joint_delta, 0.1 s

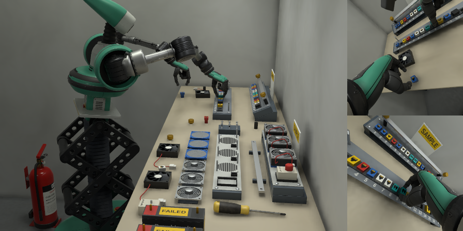R joints 115 8 -117 77 71 -73 98, 621 -9 919, 3 -3 -100, 92 -40 4, 8, tips 16 31 124, 16 64 125, 7 45 62, -10 43 56, -22 42 51. L joints 122 70 -116 128 62 -60 60, 484 207 942, 1 1 -100, -99 12 -1, 20, tips 15 -23 124, 15 -71 125, 7 -43 74, -10 -41 66, -21 -39 60. Torso joints 223. Base. Camera -261 -1990 1509, 29 91 -31, 95 -30 -1

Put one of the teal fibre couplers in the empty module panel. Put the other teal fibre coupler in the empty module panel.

R500501500500500500500492t502518494i503482494m500500500r500500500l500500500 L500500500500500500500499t499500500i500499500m500500500r500500500l500500500 B500500500
